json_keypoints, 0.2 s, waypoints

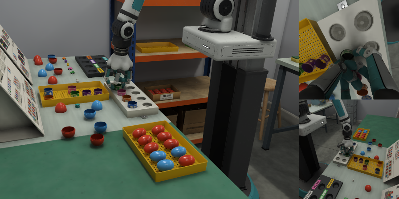R 502 11 45, 4 -11 -99, -31 95 -11, 20, tips 0 29 98, 25 -6 148, 5 -12 115, -6 -11 115, -23 -7 146. Camera 815 1249 527, -32 -86 -39, -94 33 5
{"arm": {"points": [497.6, 23.6, 164.3, 508.3, -8.1, 47.3, 495.9, 29.9, 42.8], "thumb": [0.0, 28.8, 98.4], "index": [24.8, -6.5, 147.6], "middle": [5.3, -11.8, 114.6], "ring": [-5.8, -11.1, 115.3], "little": [-22.6, -6.8, 146.2]}}

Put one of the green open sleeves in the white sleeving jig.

{"arm": {"points": [497.0, 23.7, 163.9, 507.9, -9.1, 47.1, 495.0, 30.9, 42.3], "thumb": [0.0, 28.0, 100.2], "index": [31.3, -10.0, 146.6], "middle": [-7.7, -12.9, 101.6], "ring": [7.5, -13.1, 103.0], "little": [-27.6, -10.3, 144.8]}}
